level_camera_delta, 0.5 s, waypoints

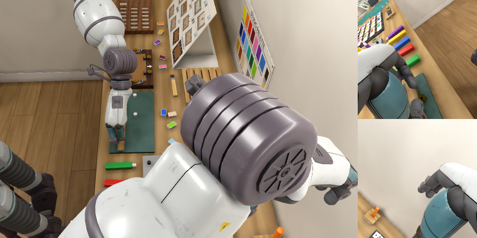R 164 448 232, 0 100 0, 94 0 34, 119, tips 21 -14 152, 30 130 154, 6 130 155. L -171 962 734, 0 100 -2, -4 2 100, 11, tips 24 -36 133, 26 -81 135, 9 -54 92. Base. Camera 988, 3 76 64, 100 -4 0

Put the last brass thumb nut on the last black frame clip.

R500500500 L496521501500500500501t500500500i500500499m500500500 B500500500
